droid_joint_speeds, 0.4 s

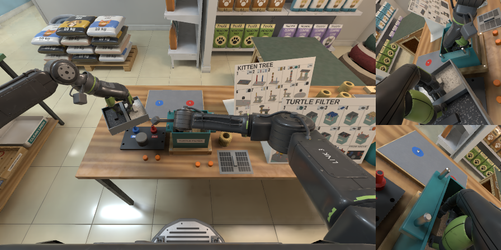R joints 66 11 -94 81 30 -71 84, 534 27 87, 0 0 -100, 100 0 0, 17, tips 15 24 124, 15 70 125, 6 43 71, -10 40 63, -21 39 56. L joints 70 58 -71 92 99 -60 -33, 515 243 232, -1 0 -100, -50 87 0, 7, tips 14 -35 124, 23 -57 125, 6 -57 125, -10 -43 56, -22 -42 51. Torso joints 470. Base. Head 0 52. Camera 100 2 681, 61 0 -79, 0 -100 0

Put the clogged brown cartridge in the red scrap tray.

[0.01, 0.00, 0.01, 0.01, 0.01, -0.01, 0.00, 0.97, 0.000, 0.000, 0.000, 0.000, 0.000, 0.000, 0.000, 0.000, -0.007, 0.000, 0.001, -0.006, -0.001, 0.001, -0.006, 0.01, 0.00, 0.00, 0.00, 0.00, -0.01, 0.00, 1.00, 0.000, 0.000, 0.000, 0.000, 0.000, 0.000, 0.000, 0.000, 0.000, 0.000, 0.000, 0.000, 0.000, 0.000, 0.000, 0.000, 0.000, 0.000, 0.000, 0.00, 0.00]
